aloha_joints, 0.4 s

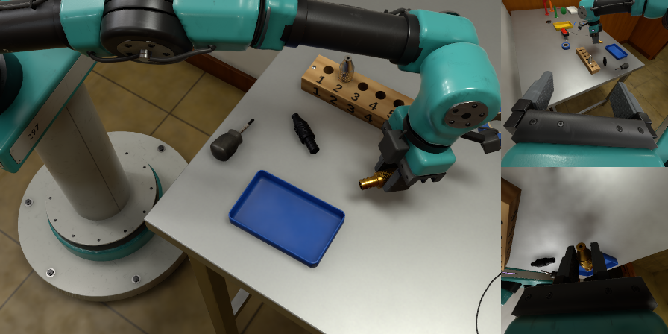R joints -18 71 44 -24 90 165, 775 -68 62, -23 -19 -95, 66 -75 -1, 23. L joints 27 -6 130 81 49 43, 413 313 272, 76 -58 -29, -63 -77 -11, 94. Camera 824 -546 883, -26 43 -87, 90 43 -5
[0.468, -0.100, 2.263, 1.411, 0.851, 0.758, 1.00, -0.322, 1.232, 0.766, -0.419, 1.573, 2.880, 0.24]

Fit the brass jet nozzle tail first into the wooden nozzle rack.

[0.468, -0.101, 2.263, 1.411, 0.851, 0.758, 1.00, -0.335, 1.098, 0.974, -0.315, 1.323, 2.811, 0.00]
